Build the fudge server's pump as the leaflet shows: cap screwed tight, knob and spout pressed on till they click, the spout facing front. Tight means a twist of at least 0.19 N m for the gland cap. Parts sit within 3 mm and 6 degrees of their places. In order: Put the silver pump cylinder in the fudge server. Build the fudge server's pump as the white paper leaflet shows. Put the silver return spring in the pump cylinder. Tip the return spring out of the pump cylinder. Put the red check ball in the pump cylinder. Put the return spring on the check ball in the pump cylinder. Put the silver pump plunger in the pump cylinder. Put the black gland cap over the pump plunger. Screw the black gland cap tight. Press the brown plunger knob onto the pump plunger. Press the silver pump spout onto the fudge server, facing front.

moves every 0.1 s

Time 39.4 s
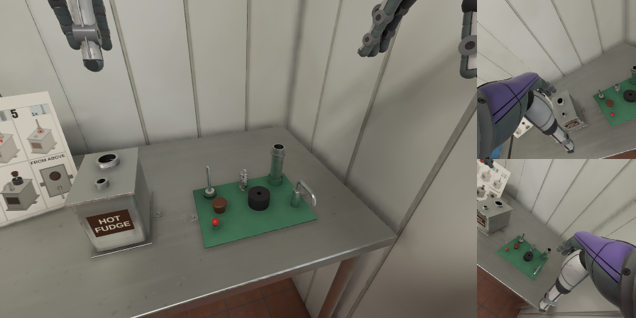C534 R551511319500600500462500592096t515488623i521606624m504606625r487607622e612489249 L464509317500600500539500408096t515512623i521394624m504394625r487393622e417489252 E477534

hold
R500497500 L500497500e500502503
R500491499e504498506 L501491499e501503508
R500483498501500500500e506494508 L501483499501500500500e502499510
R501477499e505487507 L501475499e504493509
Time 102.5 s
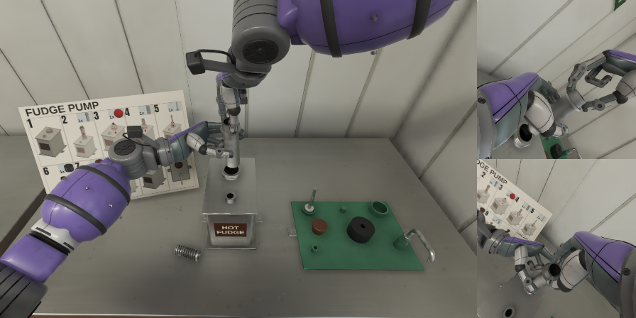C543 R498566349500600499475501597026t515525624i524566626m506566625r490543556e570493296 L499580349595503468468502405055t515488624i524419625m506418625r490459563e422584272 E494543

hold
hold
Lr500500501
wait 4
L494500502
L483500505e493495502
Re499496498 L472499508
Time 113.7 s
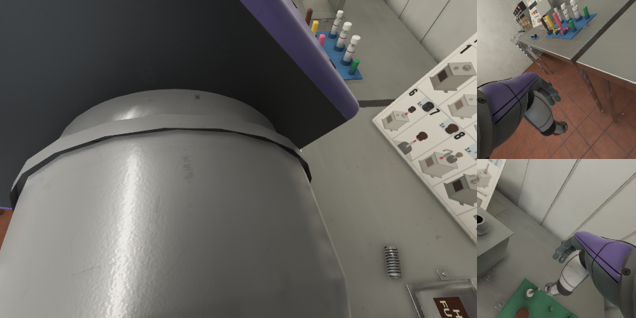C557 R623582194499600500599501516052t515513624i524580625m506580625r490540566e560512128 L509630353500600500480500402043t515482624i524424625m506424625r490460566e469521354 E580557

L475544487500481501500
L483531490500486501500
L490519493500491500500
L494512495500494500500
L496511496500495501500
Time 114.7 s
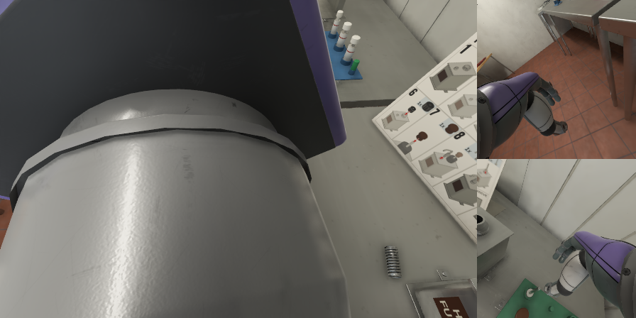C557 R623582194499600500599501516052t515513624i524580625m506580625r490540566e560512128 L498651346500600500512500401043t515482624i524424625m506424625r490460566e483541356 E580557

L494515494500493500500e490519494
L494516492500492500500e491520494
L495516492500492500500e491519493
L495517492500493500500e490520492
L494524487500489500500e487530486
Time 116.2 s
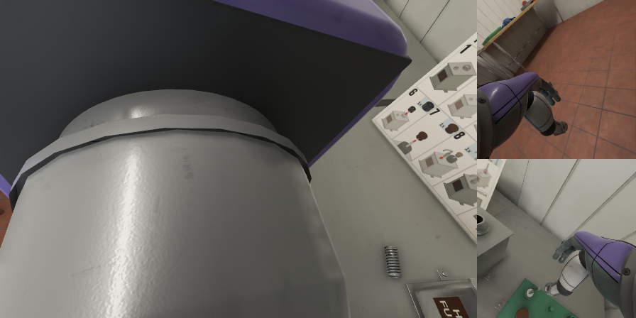C557 R623582194499600500599501516052t515513624i524580625m506580625r490540566e560512128 L489698319500600500577500436043t515482624i524424625m506424625r490460566e468590318 E580557

hold
hold
hold
E499500
E486499
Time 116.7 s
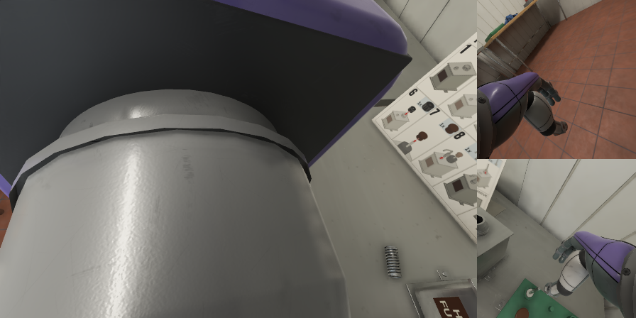C557 R623581194499600500599500517052t515513624i524580625m506580625r490540566e560512128 L488699318500600500578500437043t515482624i524424625m506424625r490460566e469591317 E580557

E460497
E425495
E394493
E376492
E375492
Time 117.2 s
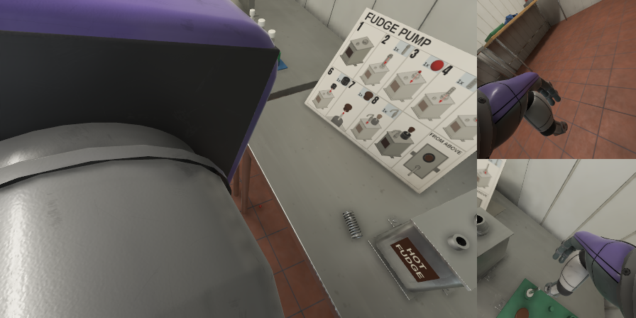C556 R629582242499600500585501552052t515513624i524580625m506580625r490540566e595513157 L457699307500600500596500471043t515482624i524424625m506424625r490460566e439592298 E558556

E392493
E424495
hold
hold
hold
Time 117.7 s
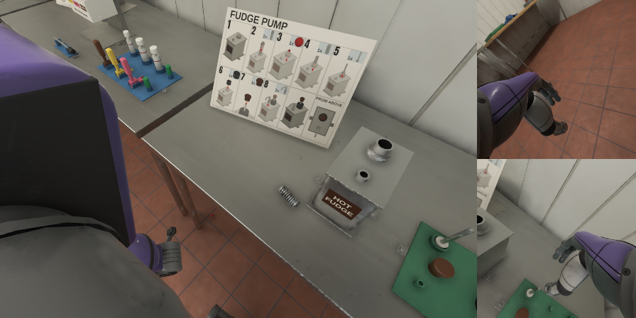C554 R614582290500600500558501581052t515513624i524580625m506580625r490540566e616513199 L431700284500600499599500511043t515482624i524424625m506424625r490460566e418592268 E535554

hold
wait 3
B499500499
B496502494
B491504488
B486507481
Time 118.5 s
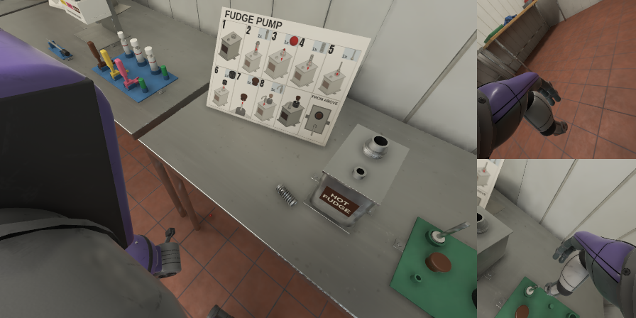C554 R614583291499600500558501582052t515513624i524580625m506580625r490540566e616513200 L430700283500600499599500511043t515482624i524424625m506424625r490460566e418592268 E534554

B481509474
B477511467
B473513461
B468516455
B464518450
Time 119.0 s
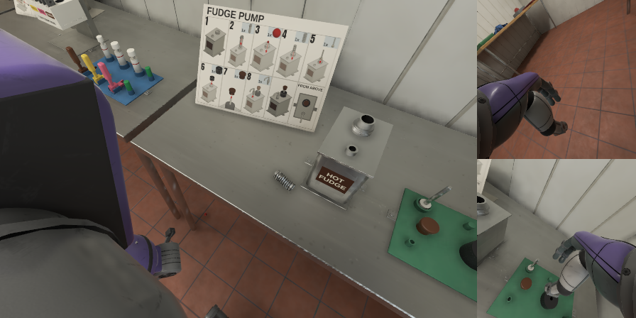C554 R614583291499600500558501582052t515513624i524580625m506580625r490540566e616513200 L430700283500600499599500511043t515482624i524424625m506424625r490460566e417592268 E534554

B461520445
B458522440
B455523435
B452525431
B449527427
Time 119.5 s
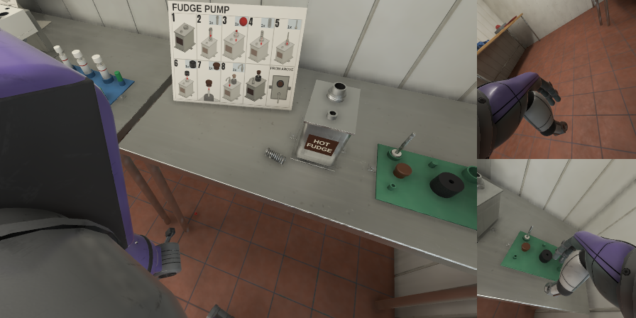C554 R614583291499600500558501582052t515513624i524580625m506580625r490540566e616513200 L431700283500600499599500511043t515482624i524424625m506424625r490460566e418592268 E534554

B447529424
B445530420
B443531418
B441532415
B440533412
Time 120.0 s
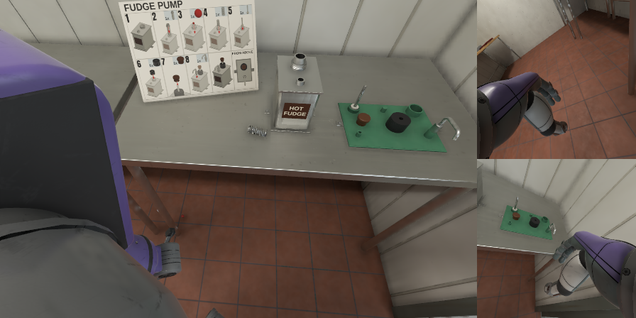C554 R614583291499600500558501582052t515513624i524580625m506580625r490540566e616513200 L431700283500600500599500511043t515482624i524424625m506424625r490460566e418592268 E534554

B439534411
B439534412
B439534412
B440533412
B441532414
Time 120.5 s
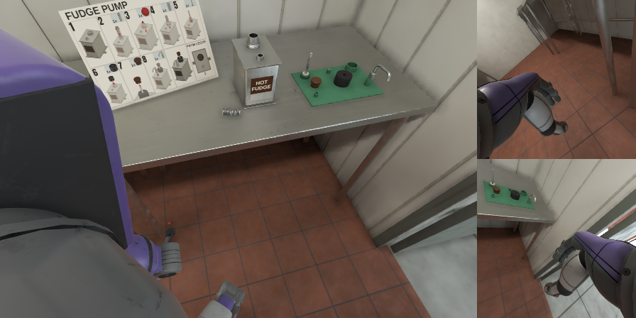C554 R614582291499600500558500582052t515513624i524580625m506580625r490540566e616513200 L431700283500600500599500511043t515482624i524424625m506424625r490460566e418592268 E534554

B442532415
B443531417
B445529421
B446528423
B450526429
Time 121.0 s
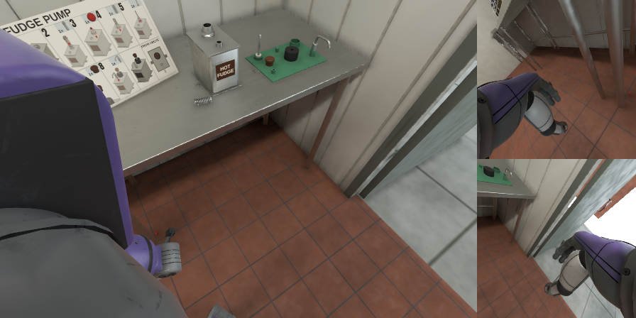C554 R614582291500600500558500582052t515513624i524580625m506580625r490540566e617513200 L431700284500600500599500511043t515482624i524424625m506424625r490460566e418592268 E534554

B452526431
B456524436
B459521441
B463519447
B465517451
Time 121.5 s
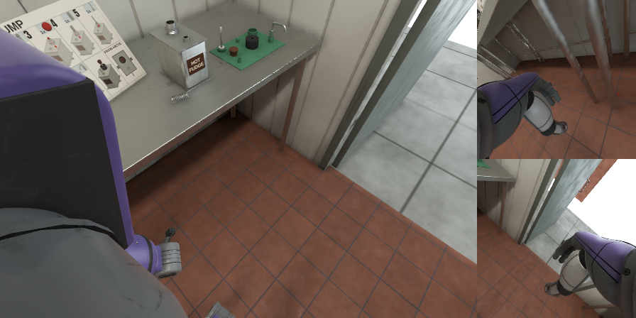C554 R614582291500600500558500582052t515513624i524580625m506580625r490540566e616513200 L431700283500600500599500511043t515482624i524424625m506424625r490460566e418592268 E534554

B469515456
B474513463
B478511469
L501500501 B483508477
B488505484
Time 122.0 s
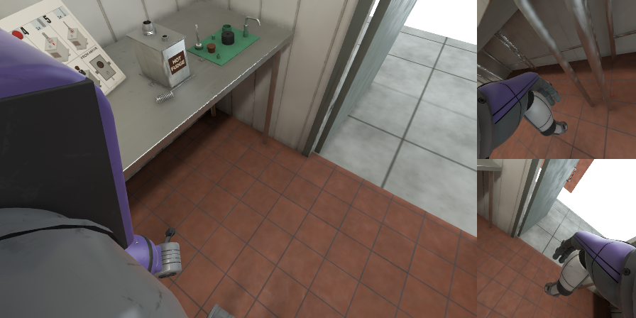C554 R614582291500600500558500582052t515513624i524580625m506580625r490540566e617513200 L431700283500600500599500511043t515482624i524424625m506424625r490460566e418592268 E534554

B493503490
hold
hold
hold
R500502500 L500501499
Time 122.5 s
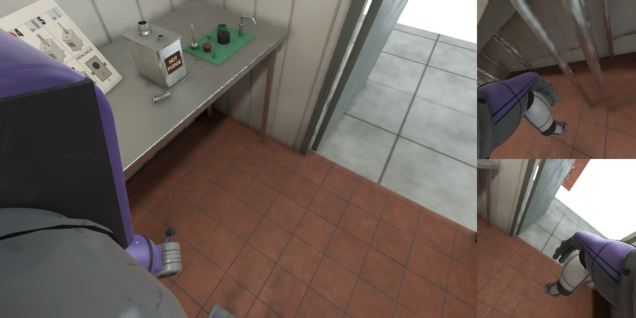C554 R614583291499600500558501582052t515513624i524580625m506580625r490540566e616513200 L431700283500600499599500511043t515482624i524424625m506424625r490460566e418592268 E534554

R499507499e503514499 L498504497e501505494
R500512500499500501500e506526498 L497509497499500501500e501510490
R501518499e507533498 L498513496e501515490
R500519500e507536498 L499517498e501518491
R499521500e507538498 L499520499500500500500e502521491
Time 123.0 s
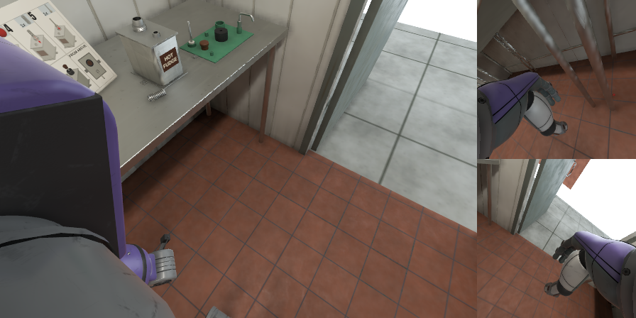C554 R611584287498600499558502582052t515513624i524580625m506580625r490540566e616520195 L427700277499600498599501511043t515482624i524424625m506424625r490460566e416592260 E534554

R499523500500500500500e506539499 L500523500e504523492
R500527500e505540499 L501527500e507525492
R501525500e504537499 L501526501e507525492
R501520500e504531499 L501521502e503522494
R500520500e503530500 L500521501e502522494
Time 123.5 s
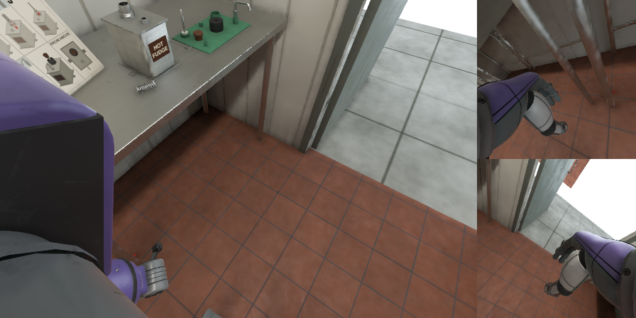C554 R607584281498600498558502581052t515513624i524580625m506580625r490540566e615526189 L423699272499600498599502511043t515482624i524424625m506424625r490460566e415591250 E534554

R500520500e503530500 L501521500e502522494
R500520500e502530500 L501521501e502522494
R500521500e502530500 L500522501e503522495
R500520500e502528500 L500521501e503521495
R500521500e502527500 L501521501e504521494
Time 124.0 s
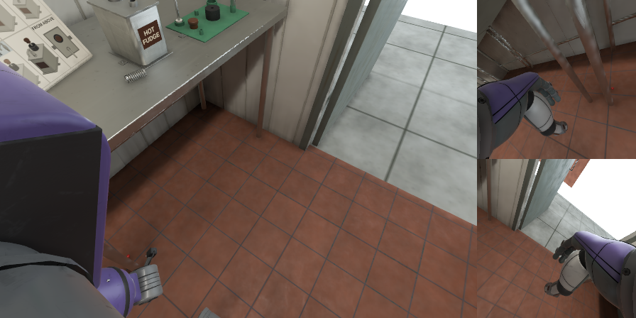C554 R605582278498600499558502582052t515513624i524580625m506580625r490540566e614529186 L421698269499600498599501511043t515482624i524424625m506424625r490460566e414590244 E534554

R500520500e501526500 L501520501e503521495
R500522500e501527500 L501522501501500500500e504521495
R500520501501500499500e501525500 L501521501e504520495
R500521500e501525500 L500522501e505521495
R500521500e501526500 L500521500e504521495
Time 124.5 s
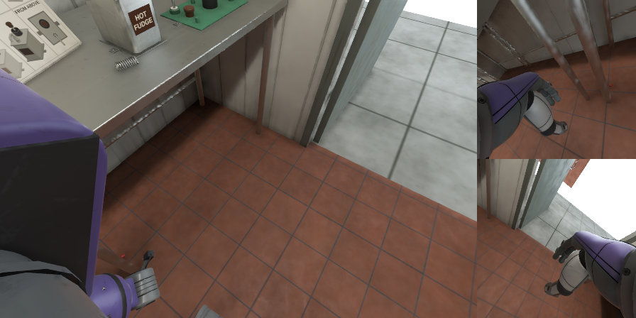C554 R603581276499600499558501581052t515513624i524580625m506580625r490540566e613531184 L419697267499600499599501511043t515482624i524424625m506424625r490460566e415590239 E534554

R500521500e501526500 L501521500e505521495
R500522500e501527501 L501523500e506521495
R500522500e501526501 L500523501e506521495
R500522500e501526501 L500522500e506521495
R500522500e501526501 L500521501e506521495
